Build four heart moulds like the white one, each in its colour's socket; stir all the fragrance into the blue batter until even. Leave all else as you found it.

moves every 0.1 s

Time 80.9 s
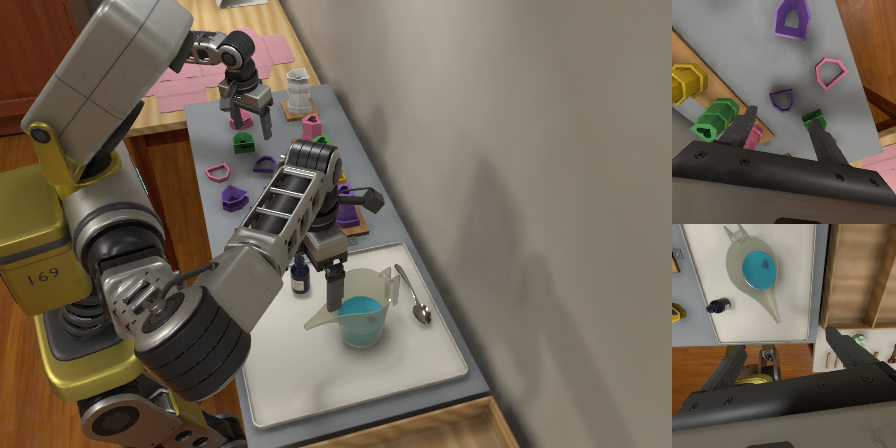C545 R496676397499600500546501411110e471619329 L452707535507599510417501555072e381663553

L453506497503529498500
L458509497502527498500
L464512498502523498500
L478514499501514499500
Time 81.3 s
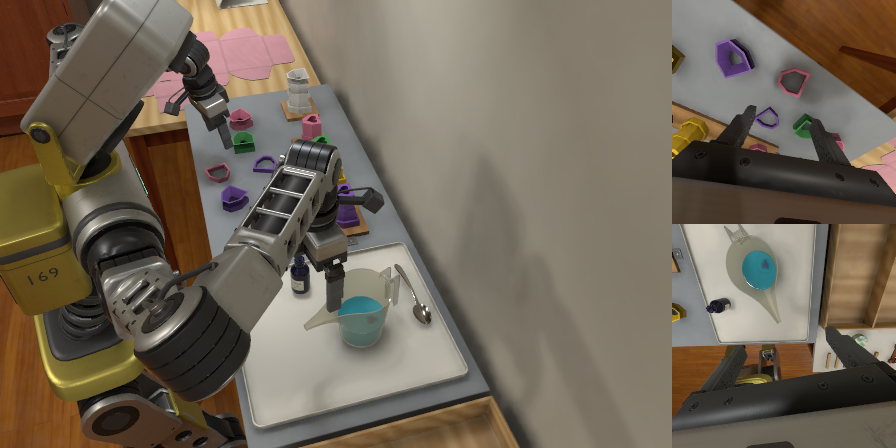C545 R496676397499600500546501411110e471619329 L434711534515598510445500584075e356661547

L491514499500506500500
L499509500
hold
hold
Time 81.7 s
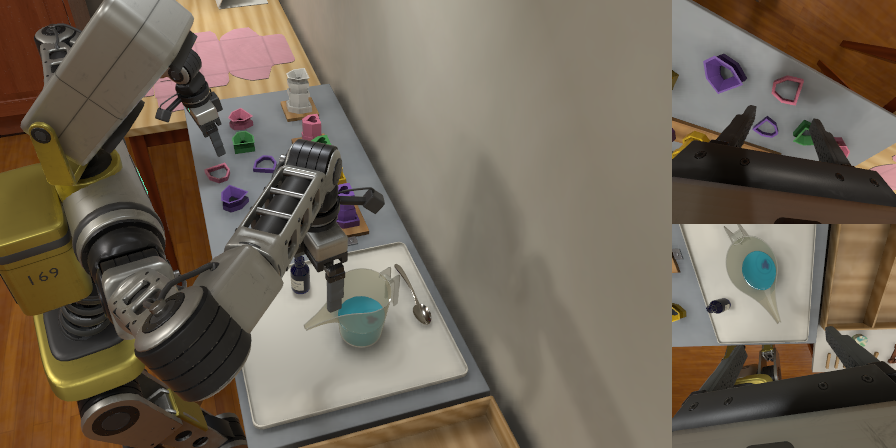C545 R496676397499600500546501411110e471619329 L431715533516598509450500586075e353661546

L500500500
L500501500
L500507500
L499514500500499501500
L499526501
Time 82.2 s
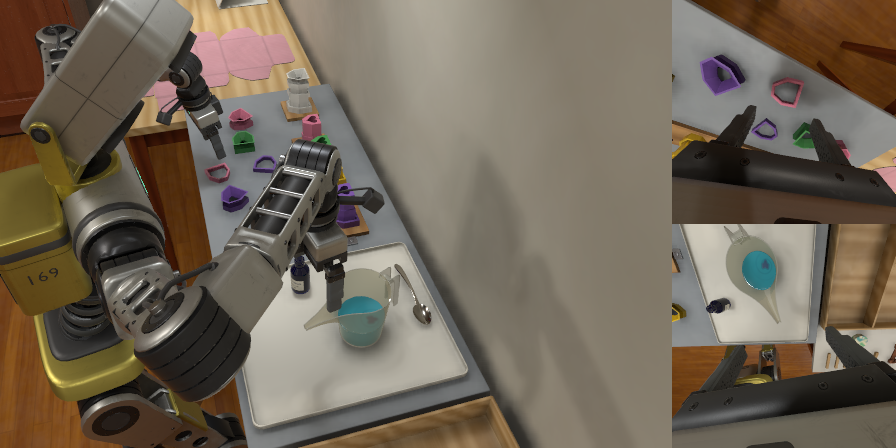C545 R496676397499600500546501411110e471619329 L431718533515598509449500586075e353661546

L500536501500500500500
L500538500
L500533499
L500524500
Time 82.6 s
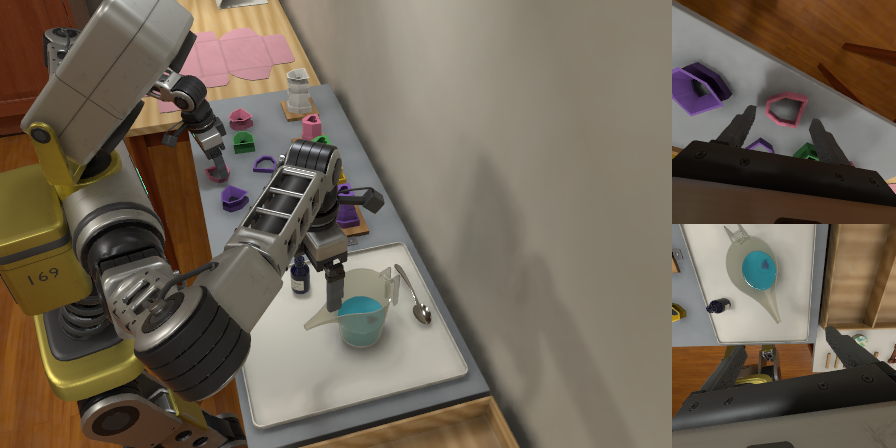C545 R496676397499600500546501411110e471619329 L431733533515598509449500586075e355664547

L500515500500500500460
L499507500500500500460
L500502500500500500460
L500501500500500500490
L500500500500500500490
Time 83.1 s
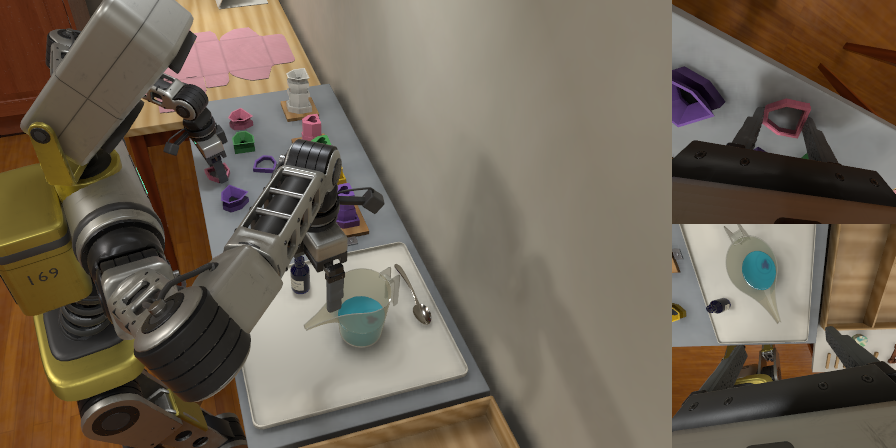C545 R496676397499600500546501411110e471619329 L431737533515598509449500586053e356664547

L500495500500500500490
L501488500500501500500
L510479504500509500500
L520473509500518500500
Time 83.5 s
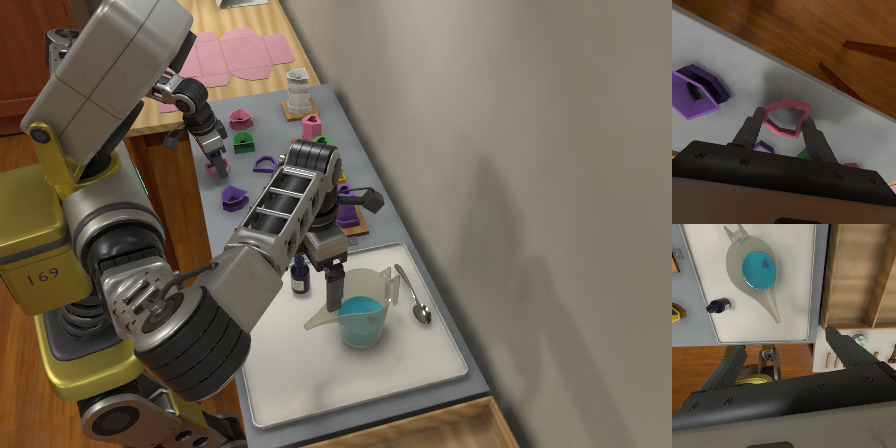C545 R496676397499600500546501411110e471619329 L433732534515598508454500589053e356664547

L530473513500526500500
L536476515500532500500e528500509
L540478517500536500500
L541479518500538500500
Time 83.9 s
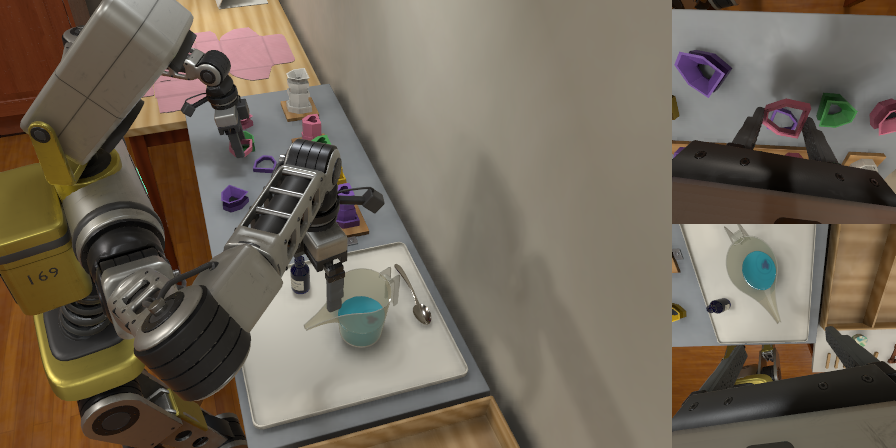C545 R496676397499600500546501411110e471619329 L445722540517599502491500600053e367664551

L541481517500539500500
L542481518500539499500
L541481518500539499500
L540482518501538499500
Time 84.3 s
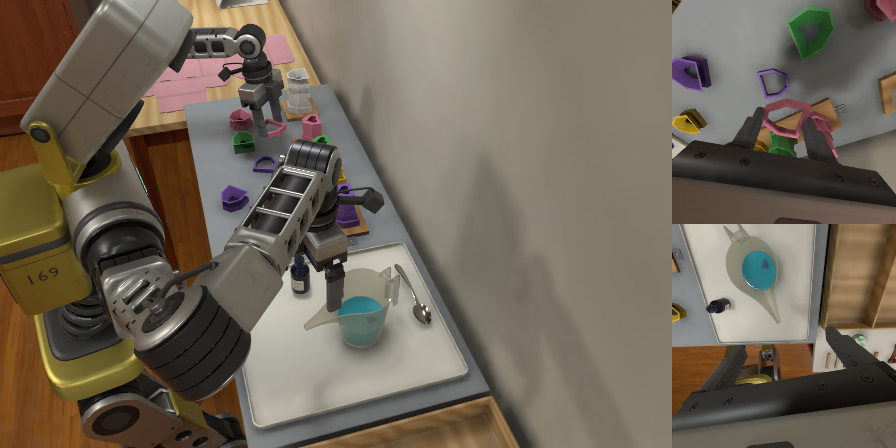C545 R496676397499600500546501411110e471619329 L463714548515598491547501588053e386665553

L539484518501537499500e549494494
L538487518501536500500e552491490
L535492517501534500500e551493485
L530498516501530499500e546495484
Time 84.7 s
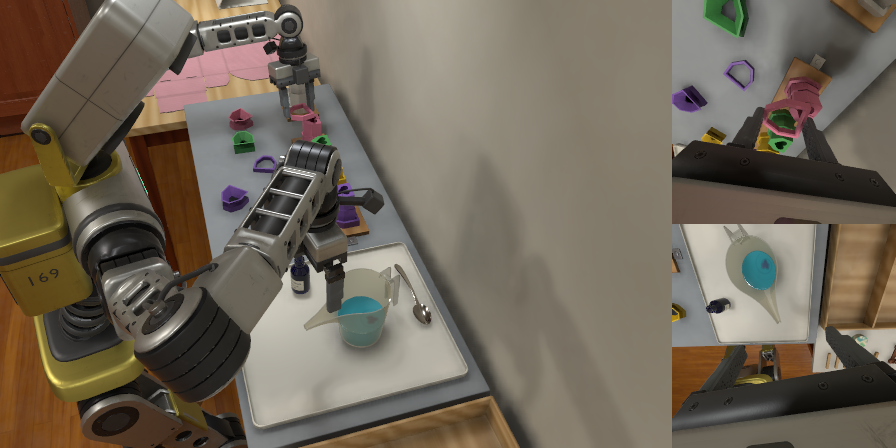C545 R496676397499600500546501411110e471620329 L482707556507598484589501545053e408662548

L518506510501518499500
L507511505501507500500
L501509503
hold
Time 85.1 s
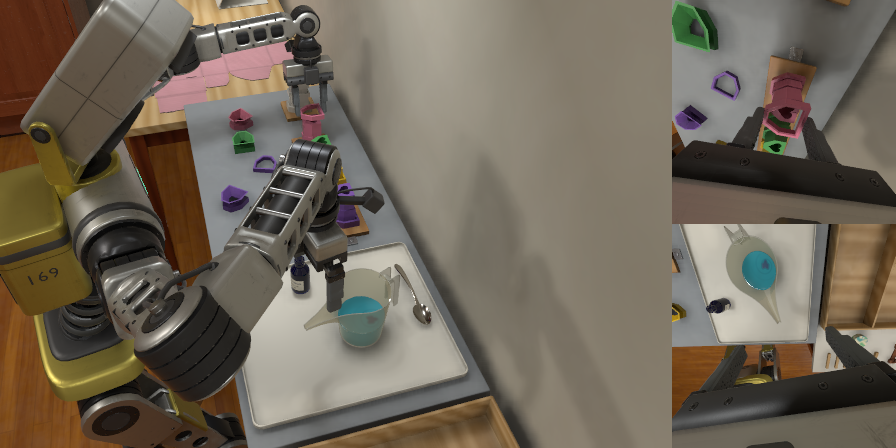C545 R496676397499600500546501411110e471619329 L487710559505598483596500529053e416662545

hold
L499500500
hold
hold
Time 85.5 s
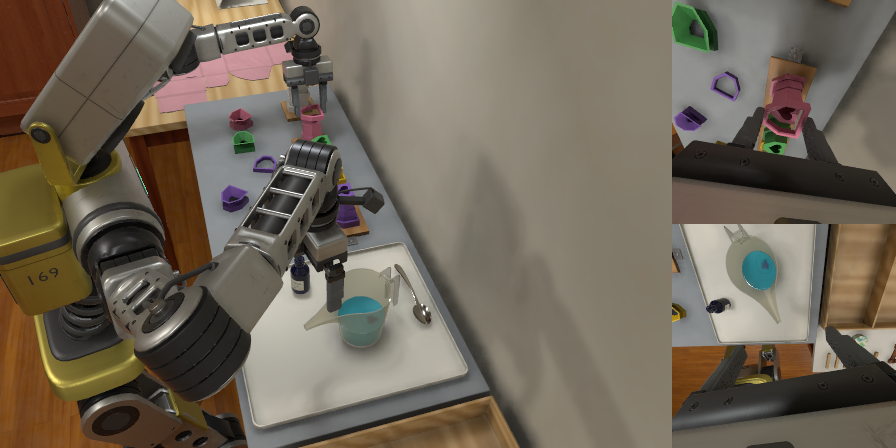C545 R496676397499600500546501411110e471619329 L487710559505598483596500529053e416662545

L500505499
L501509499501500500500
L501511499
L500513499
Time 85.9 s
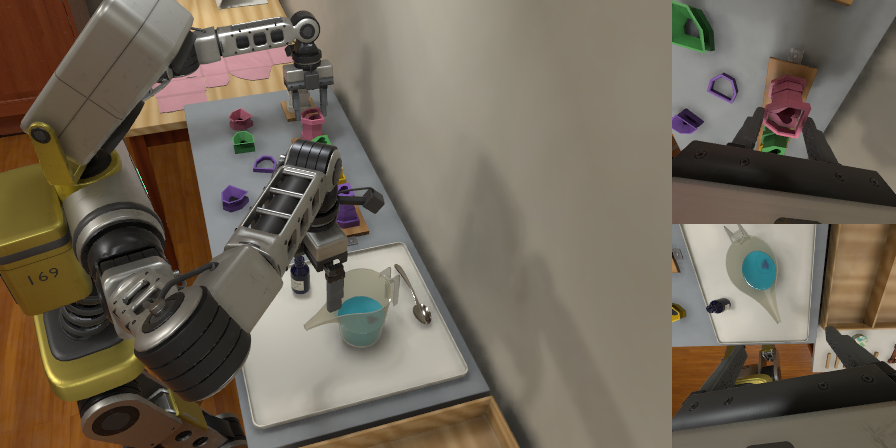C545 R496676397499600500546501411110e471619329 L487713559505599484596500529053e416664545

L500519500
L500523501
L500520500
L500513500
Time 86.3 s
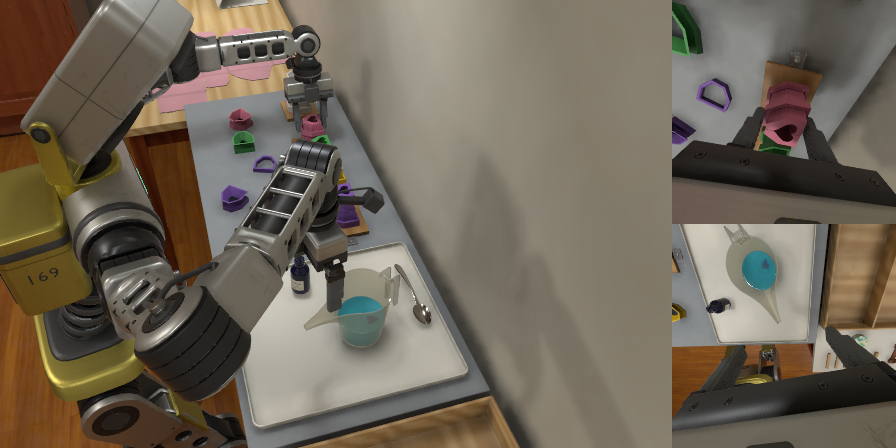C545 R496676397499600500546501411110e471619329 L487722559505599484596500529053e416668545

L500506500
hold
hold
L500502500500500500516
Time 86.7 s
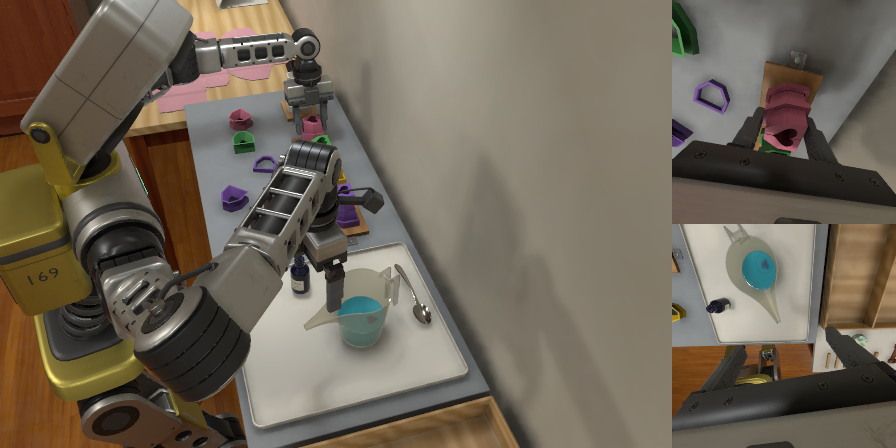C545 R496676397499600500546501411110e471619329 L487723559505599484596500529058e416668545

hold
hold
hold
L500498500
L500494500
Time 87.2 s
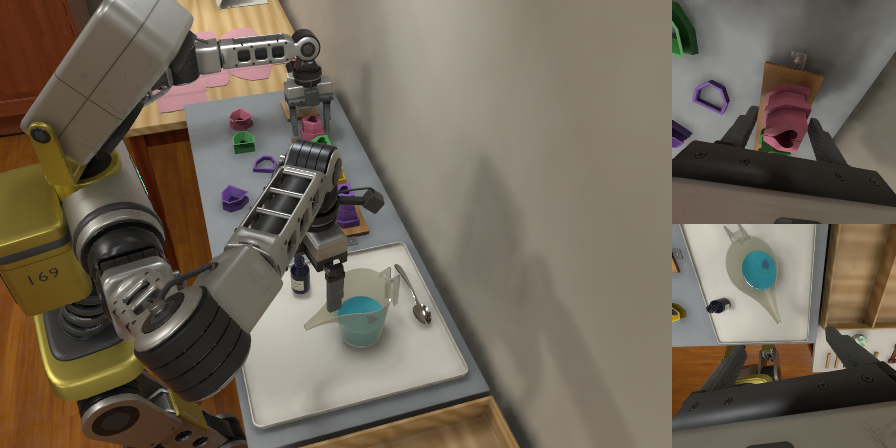C545 R496676397499600500546501411110e471619329 L487723559505599484596500529069e416668545

L500487500
L500475500
L498466501
L488467507501497500500
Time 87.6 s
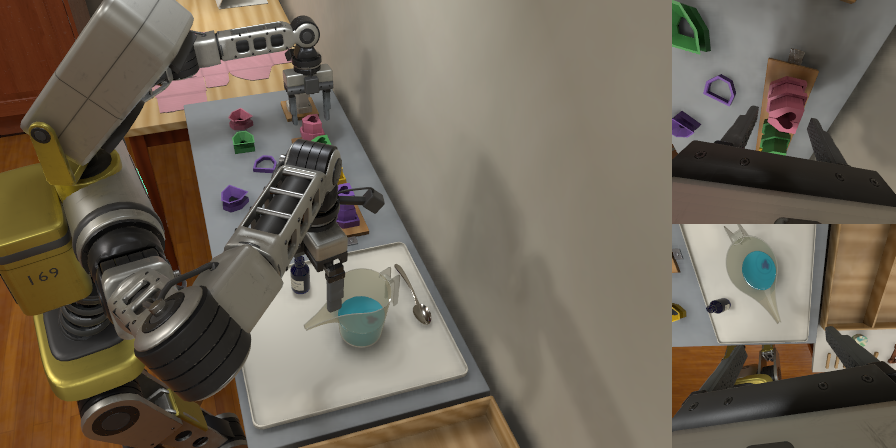C545 R496676397499600500546501411110e471619329 L487713559505599484596500529069e415664545

L476475515502493501500e477487511
L466486521503491501500e468491513
L460494524503489502503e463496512
L458500525504488502500
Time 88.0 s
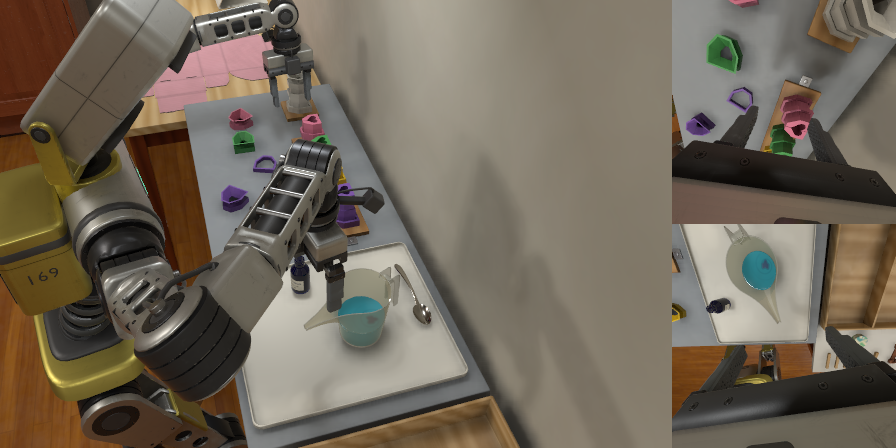C545 R496676397499600500546501411110e471619329 L473706567506599489591500541072e402661550

L457502526504489502500
L457503526503489503500
L458504525503488503500
L459506524503489502500
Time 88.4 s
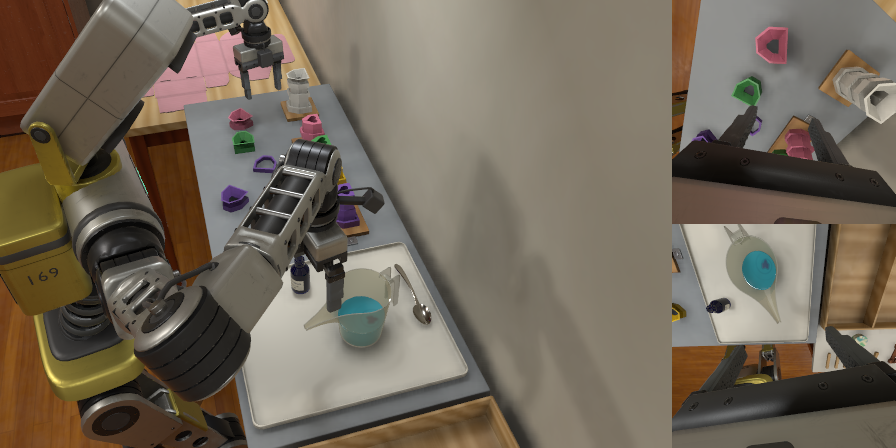C545 R496676397499600500546501411110e471619329 L456707576504600494584500555072e386661553

L461507523503490502503
L465511521503491503500
L471514517502492503500
L483515510501495501500
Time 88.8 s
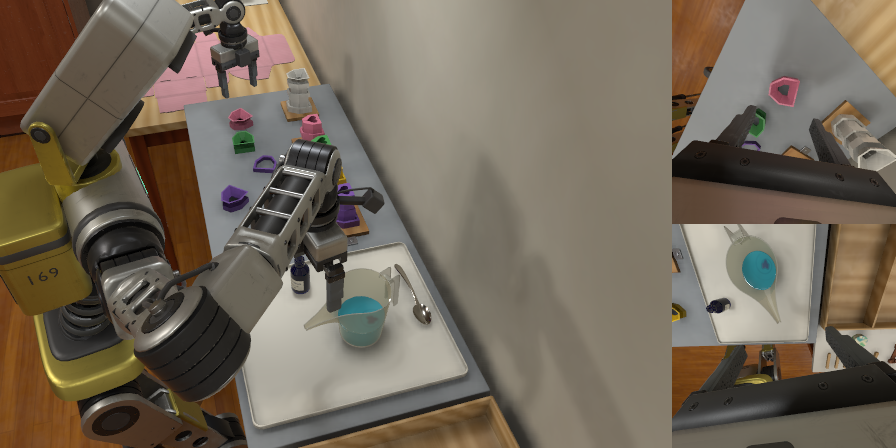C545 R496676397499600500546501411110e471619329 L440711586501600499575500566075e376662552

L493513504501498500500
L499508500
hold
hold
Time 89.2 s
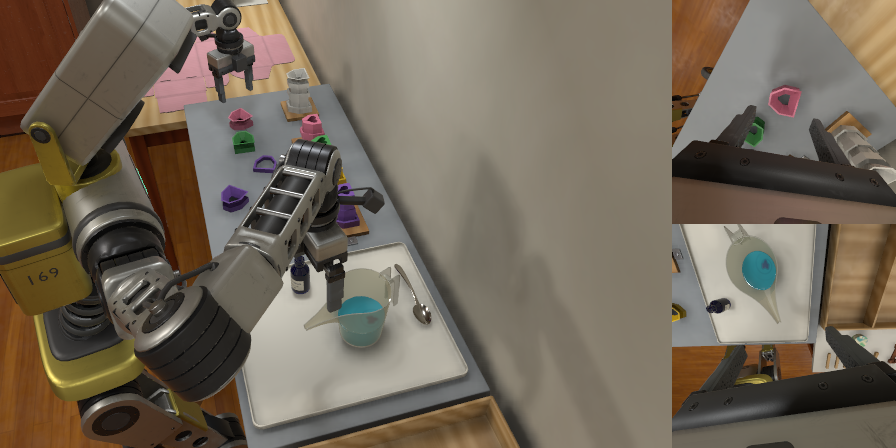C545 R496676397499600500546501411110e471619329 L437715587500600500573500569075e374663552

L501506500
L501514499
L500527499
L500537500e501504500
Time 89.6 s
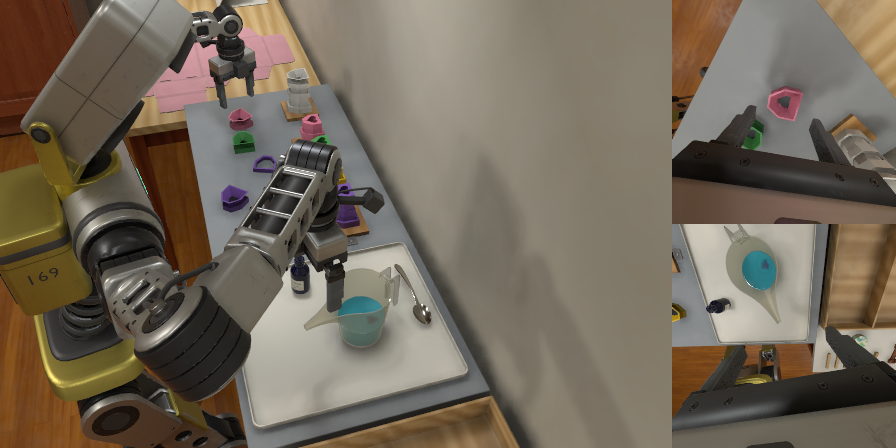C545 R496676397499600500546501411110e471619329 L437722587500600500573500569075e374665552

L500538500
L500533500
L500525500
L500516500
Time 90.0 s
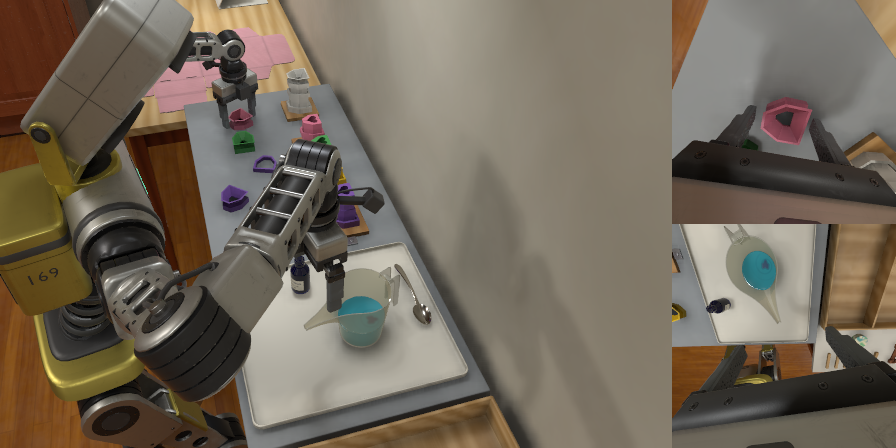C545 R496676397499600500546501411110e471619329 L437736587500600500573500569075e376667552

L500507500
hold
L500500500
L500500500500500500460
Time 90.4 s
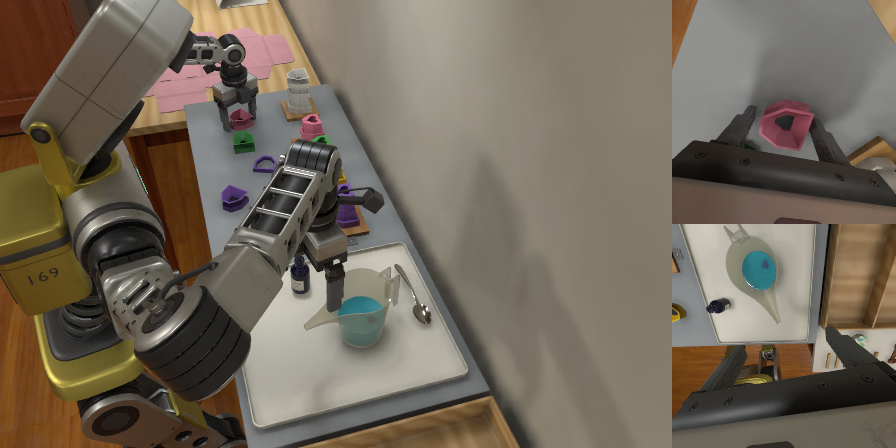C545 R496676397499600500546501411110e471619329 L437738587500600500573500569075e376668552

L500500500500500500460
L500500500500500500460
L500500500500500500460
L500500500500500500490
L500500500500500500490
L500496500500500500490
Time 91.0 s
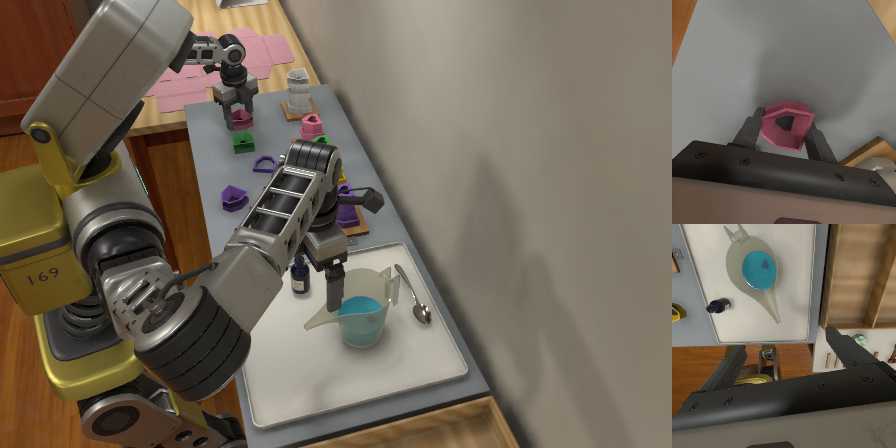C545 R496676397499600500546501411110e471619329 L437738587500600500573500569053e376668552

L500490500
L506481497500501500500
L517473491500504500500
L527470484500507501500
